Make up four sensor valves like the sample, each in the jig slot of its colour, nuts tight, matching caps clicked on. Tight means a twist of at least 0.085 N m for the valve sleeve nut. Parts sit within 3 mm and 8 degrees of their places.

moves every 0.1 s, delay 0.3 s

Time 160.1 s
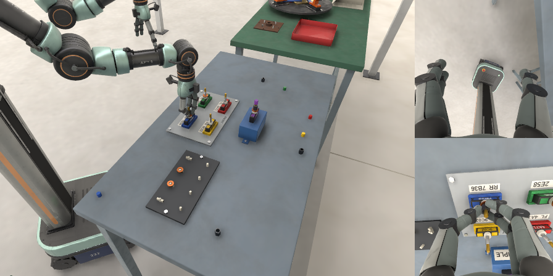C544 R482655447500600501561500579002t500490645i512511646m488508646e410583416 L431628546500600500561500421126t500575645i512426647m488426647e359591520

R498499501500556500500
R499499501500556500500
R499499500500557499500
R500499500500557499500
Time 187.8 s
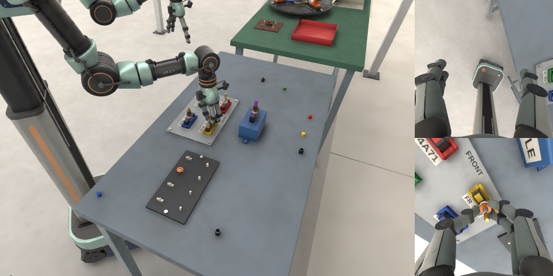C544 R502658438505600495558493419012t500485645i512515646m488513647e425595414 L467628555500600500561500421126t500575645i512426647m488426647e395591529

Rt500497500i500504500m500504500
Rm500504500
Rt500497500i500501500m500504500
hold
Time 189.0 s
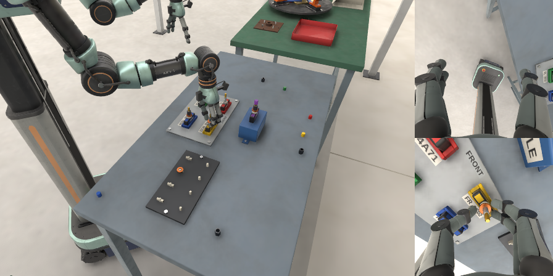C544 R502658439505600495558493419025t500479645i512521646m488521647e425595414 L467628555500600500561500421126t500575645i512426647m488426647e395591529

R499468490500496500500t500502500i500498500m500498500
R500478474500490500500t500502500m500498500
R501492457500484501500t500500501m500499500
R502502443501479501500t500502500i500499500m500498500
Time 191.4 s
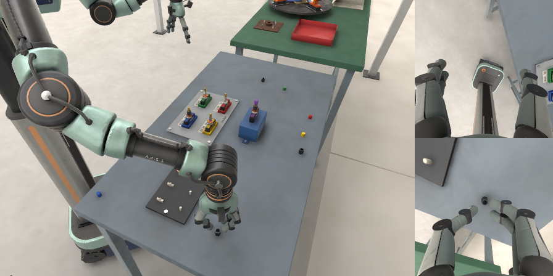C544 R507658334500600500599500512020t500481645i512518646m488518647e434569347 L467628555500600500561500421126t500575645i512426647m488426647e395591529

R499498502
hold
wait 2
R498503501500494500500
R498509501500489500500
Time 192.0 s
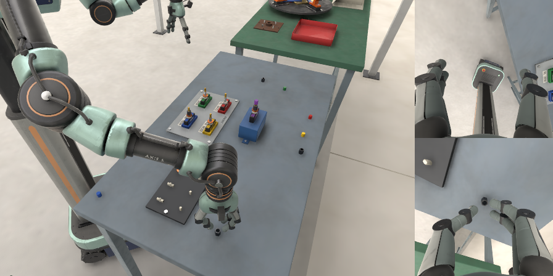C544 R507658334500600500599500512020t500481645i512518646m488518647e434569347 L467628555500600500561500421126t500575645i512426647m488426647e395591529

R498513500500487500500
R498514501500488500500t500504500i500497500m500496500
R498513501500493499500t500505500i500496500m500495500
R498511501t500505500m500495500
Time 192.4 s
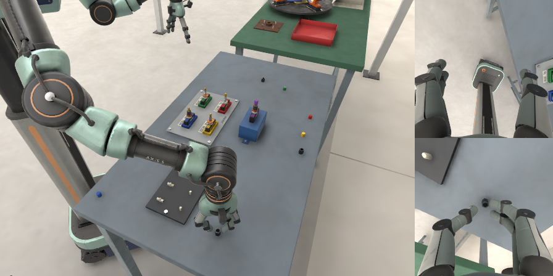C544 R507661334500600500597500523020t500481645i512518646m488518647e434571348 L467628555500600500561500421126t500575645i512426647m488426647e395591529

R499505500t500505500i500496500m500495500
Rt500505500i500496500m500495500
Rt500505500i500496500m500495500
Rt500499500i500496500m500495500
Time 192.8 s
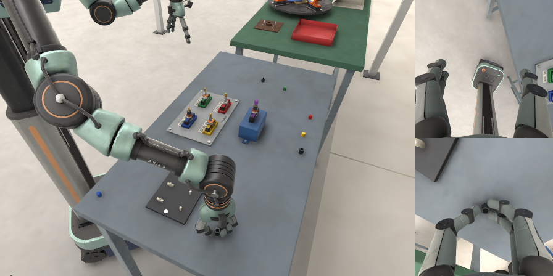C544 R506667335500600500595500531011t500486645i512514646m488513647e436573352 L467628555500600500561500421126t500575645i512426647m488426647e395591529

Rt500502499i500499500m500499499
R498492502500499500500t500505498i500498499m500497498
R498485504500496500500t500510496i500497498m500496497
R499483510500489500500i500495498m500494498
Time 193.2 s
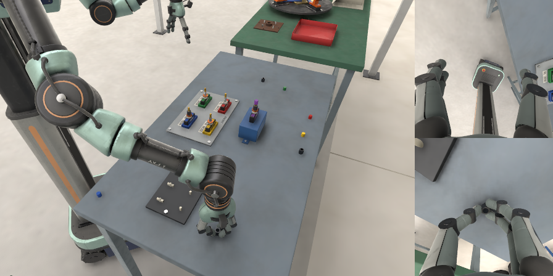C544 R507666334501600500595499531006t500487646i512511647m488509647e436573352 L467628555500600500561500421126t500575645i512426647m488426647e395591529

R499486518500480500500i500494498m500494498
R498488529500469500500
R498490538500460500500
R498491544500456501500
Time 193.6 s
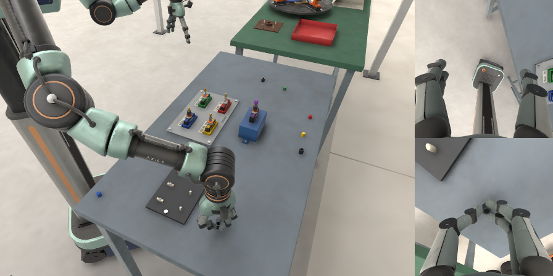C544 R506661339500600500588500547002t500491645i512511646m488509646e433572349 L467628555500600500561500421126t500575645i512426647m488426647e395591529

R498490547500455501500
R498489550500454500500
R497490551500454500500
R497489554500454500500
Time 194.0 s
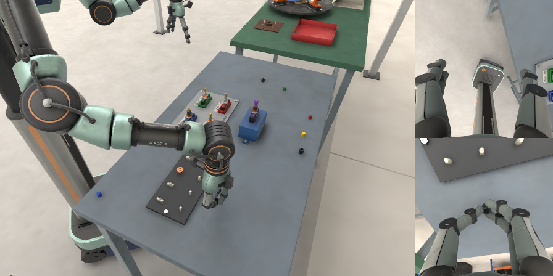C544 R506657354500600500550500587002t500491645i512511646m488509646e430574350 L467628555500600500561500421126t500575645i512426647m488426647e395591529

R498488555500454500500
R498488558500453500500
R498488559500454500500
R498487563500453500500
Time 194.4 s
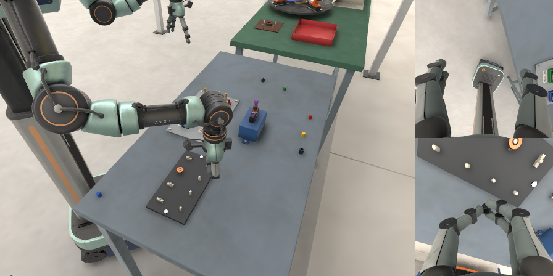C544 R505653377500600500482500598002t500491645i512511646m488509646e428581358 L467628555500600500561500421126t500575645i512426647m488426647e395591529

R498488563500454501500
R498488563500456501500
R498487563500456500500
R497488557500460500500
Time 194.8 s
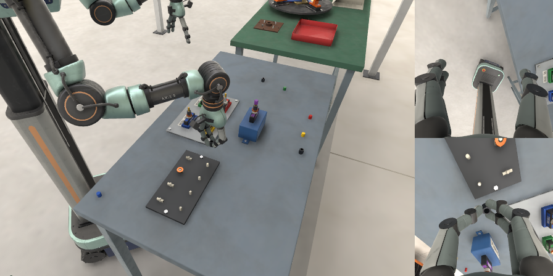C544 R505648407500600500418500557002t500491645i512511646m488509646e429592382 L467628555500600500561500421126t500575645i512426647m488426647e395591529

R497489551500465500500
R498492538500474500500
R499495523500483500500
R499498509500492500500i500493497
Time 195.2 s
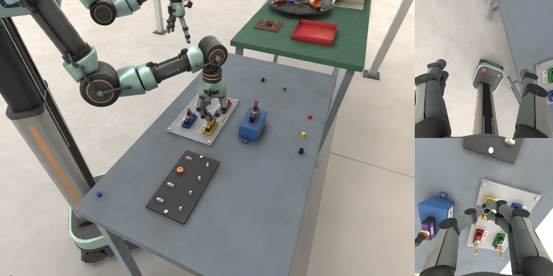C544 R504643432500600500400500501002t500491645i512511646m488509646e429594406 L467628555500600500561500421126t500575645i512426647m488426647e395591529

R499499502
hold
hold
hold
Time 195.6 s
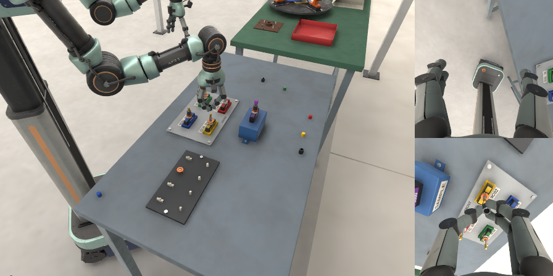C544 R504642439500600499401500485002t500491645i512511646m488509646e429594412 L467628555500600500561500421126t500575645i512426647m488426647e395591529

hold
hold
hold
R499499498
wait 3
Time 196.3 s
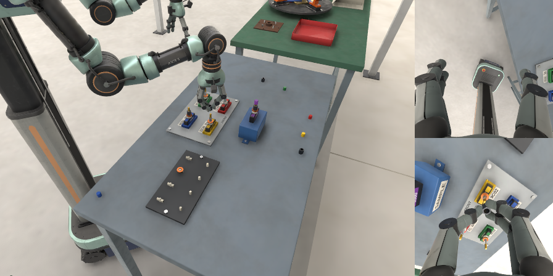C544 R504642439500600500401500485002t500491645i512511646m488509646e429594412 L467628555500600500561500421126t500575645i512426647m488426647e395591529

R500504500
R501509500
R501512499
R500512499
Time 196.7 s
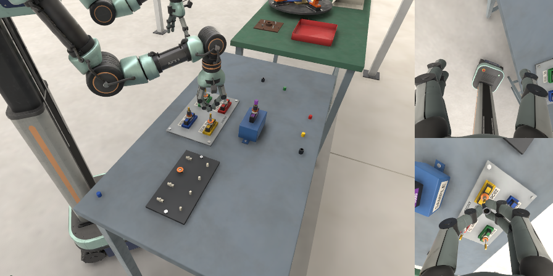C544 R504642438500600500401500485002t500491645i512511646m488509646e429594412 L467628555500600500561500421126t500575645i512426647m488426647e395591529

R499512499
R499512500
R499511500
R499510500
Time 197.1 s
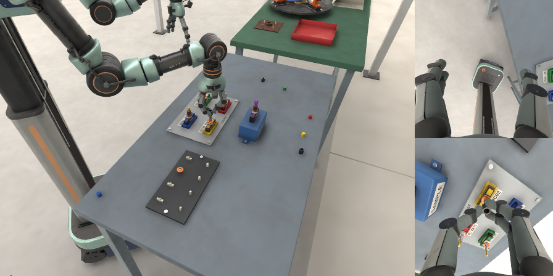C544 R504648438499600500401499485002t500491645i512511646m488509646e430594411 L467628555500600500561500421126t500575645i512426647m488426647e395591529

R499508499
R499507499
Rt500506498m500493497
hold
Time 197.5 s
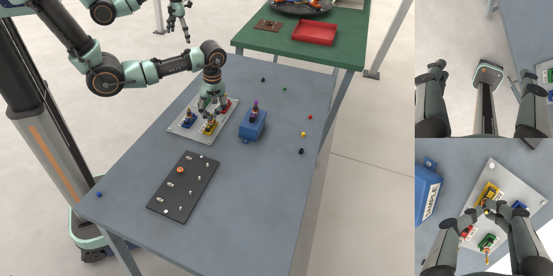C544 R504653438500600500401499485002t500491645i512511646m488509646e429594411 L467628555500600500561500421126t500575645i512426647m488426647e395591529

hold
R499500499500523500500t500508497
R499500498500547500500t500509496i500493497
R499500498500556500500m500493497
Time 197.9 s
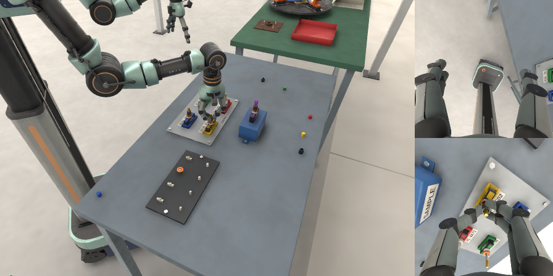C544 R504654438500600500401500485002t500490645i512510646m488509646e429594411 L467628555500600500561500421126t500575645i512426647m488426647e395591529

R499500498500556500500
R498500498500556500500
R498500498500557499500
R497500498500557500500
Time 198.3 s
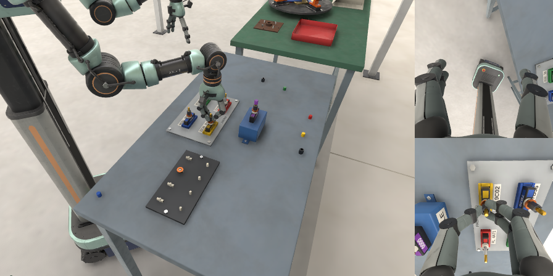C544 R504654438499600500412500548002t500490645i512510646m488509646e429594411 L467628555500600500561500421126t500575645i512426647m488426647e395591529

R497500498501556500500
R497500499500557500500
R497500500500556500500
R497500500500557500500
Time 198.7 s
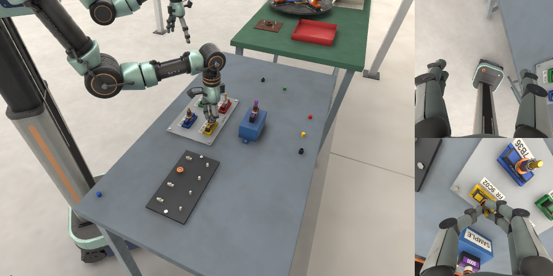C544 R504654437500600500489500599002t500490645i512510645m488509646e429594410 L467628555500600500561500421126t500575645i512426647m488426647e395591529

R497500500501556500500
R498500501501556500500
R498500501500556500500
R498500501500557500500
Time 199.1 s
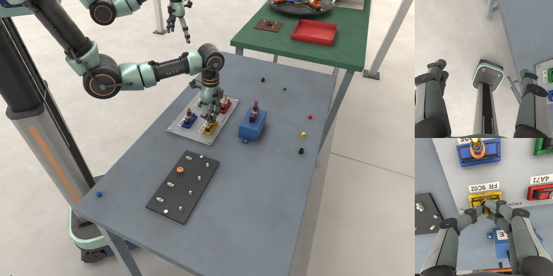C544 R503654437500600500559500581002t500490645i512510645m488509646e428595410 L467628555500600500561500421126t500575645i512426647m488426647e395591529

R498500501500556500500
R499500502500555500500
R499500502500555500500
R500500501500556500500
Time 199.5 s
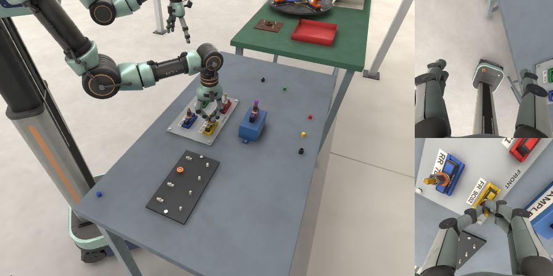C544 R502654438500600501600500509002t500490645i512510645m488509646e427595410 L467628555500600500561500421126t500575645i512426647m488426647e395591529

R500500501501556500500
R500500501501557500500
R501500501500556500500
R501500501500557500500
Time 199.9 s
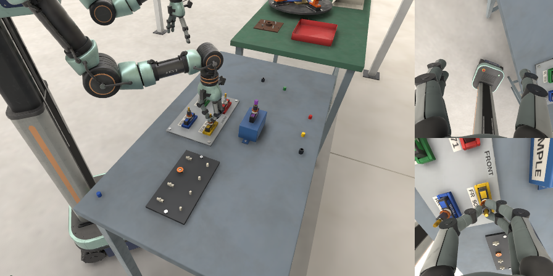C544 R502654439500600500566500425002t500490645i512510645m488509646e427595411 L467628555500600500561500421126t500575645i512426647m488426647e395591529

R501500500500557500500
R501500500500556500500
R501500500500555500500
R501500499500557500500
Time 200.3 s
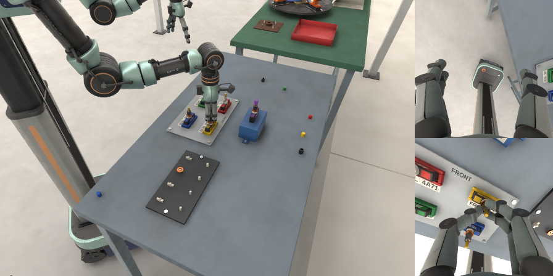C544 R503654439500600500497500400002t500490645i512510645m488509646e428594412 L467628555500600500561500421126t500575645i512426647m488426647e395591529

R501500498500552500500t500507497i500494498m500495498
R500500498500533500500t500502499i500498499m500498499
R498499498500507499500t500499500i500501500m500501500
R498499499500477499500t500498500i500502500m500502500
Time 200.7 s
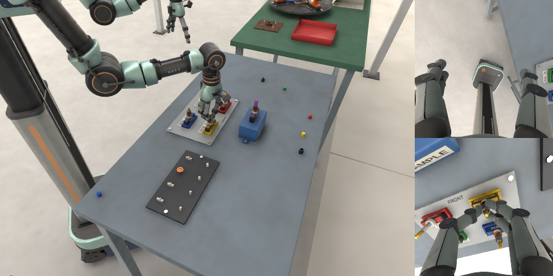C544 R504654439500600499424499435002t500490645i512510645m488509646e429594412 L467628555500600500561500421126t500575645i512426647m488426647e395591529

R498500500500454500500t500497500i500504500m500504500
R498500500500445500500t500497500i500504500m500504500
R498499500500444500500m500504500
R498499500500445500500t500499499
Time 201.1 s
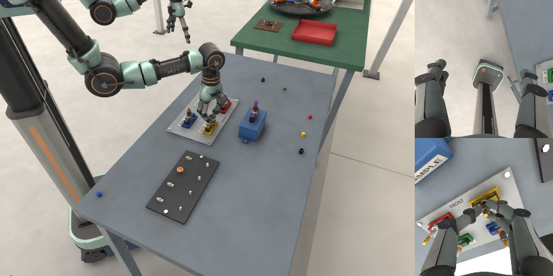C544 R504654438500600499428500430006t500488645i512512646m488510646e428594411 L467628555500600500561500421126t500575645i512426647m488426647e395591529

R498499500500445500500t500498500i500499500
R498499500500443500500i500500501m500501500
R499499499500443500500m500501501
R499499499500444500500t500499500
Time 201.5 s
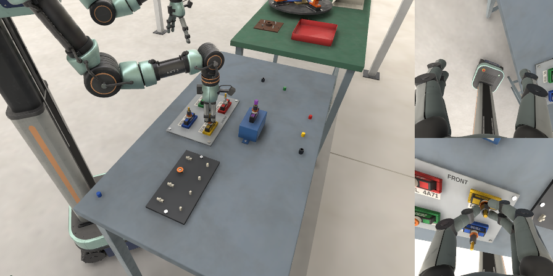C544 R503654438501600500514500401012t500485645i512515646m488514646e428594411 L467628555500600500561500421126t500575645i512426647m488426647e395591529

R499499498500444500500i500501500
R498499498500443500500t500499500m500501500
R498499498500444500500
R499499499500443500500
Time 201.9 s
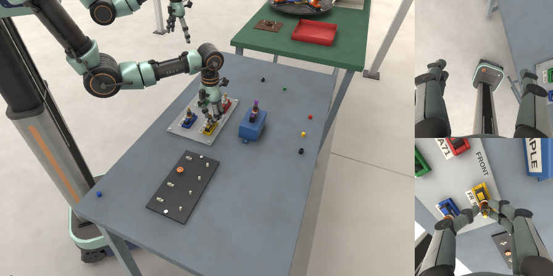C544 R503654438500600500584500446015t500484645i512515647m488515647e427594411 L467628555500600500561500421126t500575645i512426647m488426647e395591529

R500499499500444500500
R500499498500444500500
R500499498500444500500
R500499499500443500500
